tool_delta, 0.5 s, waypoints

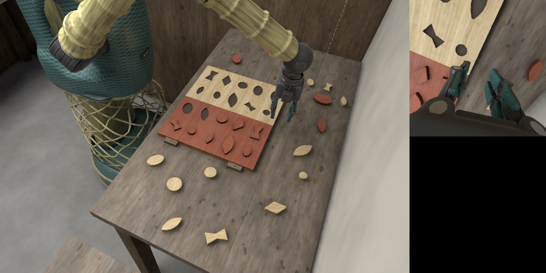R 273 779 733, 0 100 1, 95 0 -30, 43. Base. Camera 852, 0 78 62, 100 0 0

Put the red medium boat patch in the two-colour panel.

R534638520499500489500 B500500500
